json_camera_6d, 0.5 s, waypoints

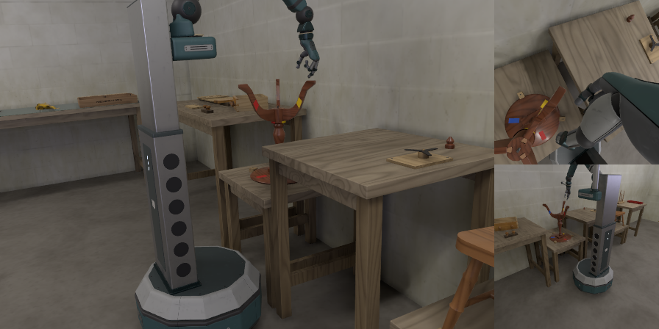R 258 -426 1783, -34 69 63, 64 67 -38, 38, tips 16 10 124, 15 83 125, 6 44 74. Base. Camera 1154, -6 -96 -26
{"arm": {"position": [0.258, -0.426, 1.783], "rotation": [0.686, -0.275, 0.674, 0.642, 0.665, -0.382], "gripper": 0.038, "thumb": [0.016, 0.010, 0.124], "index": [0.015, 0.083, 0.125], "middle": [0.006, 0.044, 0.074]}, "base": [0.000, 0.000, 0.000]}

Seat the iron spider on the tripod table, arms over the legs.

{"arm": {"position": [0.405, -0.442, 1.845], "rotation": [0.677, -0.275, 0.682, 0.647, 0.663, -0.375], "gripper": 0.038, "thumb": [0.016, 0.010, 0.124], "index": [0.015, 0.083, 0.125], "middle": [0.006, 0.044, 0.074]}, "base": [0.000, 0.000, 0.000]}
